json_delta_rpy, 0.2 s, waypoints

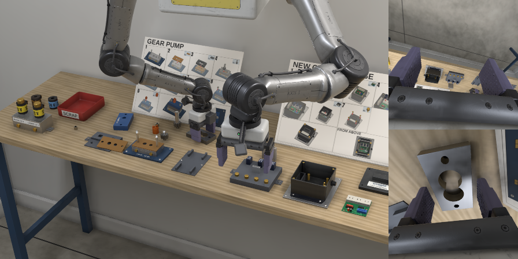R -120 -99 24, 0 0 -100, -93 37 0, 70. L 585 258 414, 0 0 -100, 0 -100 0, 94. Base. Camera 1737 584 1206, -80 -31 -51, -34 94 -4

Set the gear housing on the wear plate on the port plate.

{"right": {"position": {"x": 0.0, "y": 0.0, "z": -5.0}, "rotation": {"roll": 0.0, "pitch": 0.0, "yaw": -0.5}}, "left": {"position": {"x": 0.0, "y": 0.0, "z": 0.1}}, "base": {"forward": -0.1, "left": -0.1, "turn_left": 0.0}}
